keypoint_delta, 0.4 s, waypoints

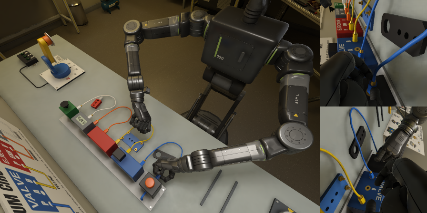R -116 692 341, -45 71 -54, 77 0 -64, 16, tips 17 26 106, 17 69 108, 6 44 74, -10 40 66, -22 39 59. L -17 753 146, -48 69 -55, 75 0 -66, 2, tips 19 -36 106, 18 -60 108, 7 -45 62, -10 -43 56, -22 -42 50. Base. Camera 796, -1 82 57, 100 1 0

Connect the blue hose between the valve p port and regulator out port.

R500500500497500504503500498t500500500i500500500m500500499r500500500l500500499 L498497489497498501503498495t502477484i505522485m500500500r500500500l500500500 B500500500
